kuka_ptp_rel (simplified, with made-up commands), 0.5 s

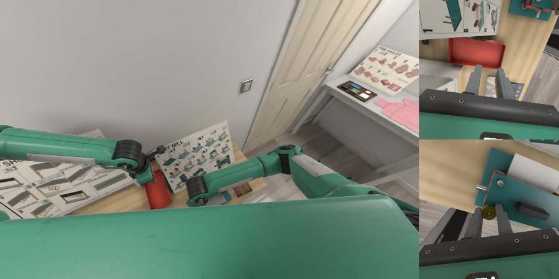R joints 47 14 -102 115 -137 89 52, 275 34 124, 0 0 -100, 80 -60 0, 24. L joints 92 55 -125 137 -115 66 21, 354 228 258, 1 -2 -100, -92 -40 0, 26. Torso joints 909. Base. Camera 128 -1 840, 58 -4 -82, -6 -100 0

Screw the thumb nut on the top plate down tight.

R: PTP_REL {A1 -9.57, A2 0.72, A3 9.06, A4 -0.21, A5 -6.23, A6 6.34, A7 52.97}
R: GRIP(0.0)
L: PTP_REL {A1 -0.05, A2 0.10, A3 -0.07, A4 -0.11, A5 -0.05, A6 -0.12, A7 -0.17}
